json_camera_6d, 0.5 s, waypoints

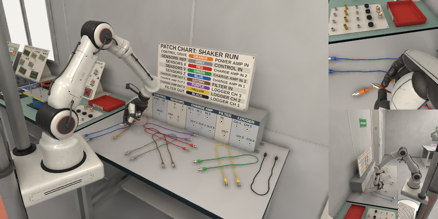R -217 94 1361, -30 95 -6, -40 -7 91, 0, tips 26 53 154, 26 80 156, 9 64 89, -14 61 79, -31 60 72. Base. Camera 705, 3 -91 -41
{"arm": {"position": [-0.217, 0.094, 1.361], "rotation": [-0.865, -0.302, -0.401, -0.399, -0.070, 0.914], "gripper": 0.000, "thumb": [0.026, 0.053, 0.154], "index": [0.026, 0.080, 0.156], "middle": [0.009, 0.064, 0.089], "ring": [-0.014, 0.061, 0.079], "little": [-0.031, 0.060, 0.072]}, "base": [0.000, 0.000, 0.000]}

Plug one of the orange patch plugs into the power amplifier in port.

{"arm": {"position": [-0.216, 0.049, 1.390], "rotation": [-0.875, -0.469, 0.121, 0.077, 0.112, 0.991], "gripper": 0.000, "thumb": [0.027, 0.069, 0.146], "index": [0.029, 0.065, 0.148], "middle": [0.009, 0.064, 0.089], "ring": [-0.014, 0.062, 0.079], "little": [-0.030, 0.059, 0.072]}, "base": [0.000, 0.000, 0.000]}
